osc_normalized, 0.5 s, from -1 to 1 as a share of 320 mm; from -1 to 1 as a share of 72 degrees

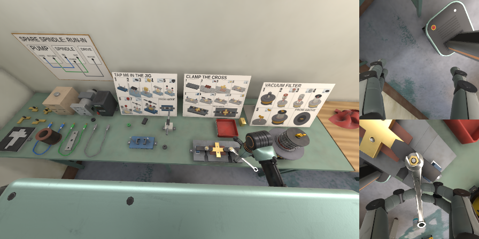R 321 -332 928, 1 -11 -99, 65 -75 9, 8, tips 0 -14 130, 12 11 131, -12 11 131. L 108 330 832, 0 0 -100, -64 -77 0, 126, tips 0 75 145, 12 -74 147, -12 -74 147. Base. Camera 121 2 1609, 54 2 -84, 3 -100 0

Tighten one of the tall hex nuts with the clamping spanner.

[-0.024, 0.030, 0.000, 0.000, 0.000, -0.169, 1.00, 0.000, 0.000, 0.000, 0.000, 0.000, 0.000, 0.000, 0.000, 0.000, 0.000, 0.000, 0.000, 0.000, 0.000, 0.000, -1.00, 0.000, 0.000, 0.000, 0.000, 0.000, 0.000, 0.000, 0.000, 0.000, 0.000, 0.000, 0.000]
